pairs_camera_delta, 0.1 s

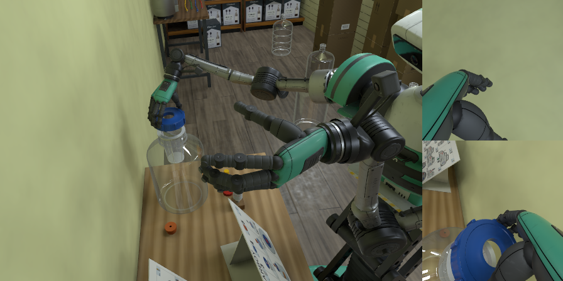R -156 -85 1175, 4 81 59, -53 52 -67, 96, tips 16 -20 120, 21 111 120, 5 111 124, -12 108 121, -28 104 103. L 22 -9 439, -92 -32 24, 40 -68 61, 96, tips 15 12 123, 21 -106 124, 4 -106 125, -13 -107 122, -28 -104 102. Base. Camera 1763, -7 -78 -62

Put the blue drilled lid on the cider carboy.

R: position x=+0 y=-1 z=+0 rotation rx=+0.1 ry=+0.0 rz=+0.1 thumb thumb_x=-7 thumb_y=+23 thumb_z=+4 index index_x=+3 index_y=-14 index_z=+4 middle middle_x=+2 middle_y=-24 middle_z=+2 ring ring_x=-3 ring_y=-12 ring_z=+3 little little_x=+0 little_y=+0 little_z=+0 | L: position x=+0 y=+0 z=+0 | base forward=+0 left=+0 turn_left=+0.0
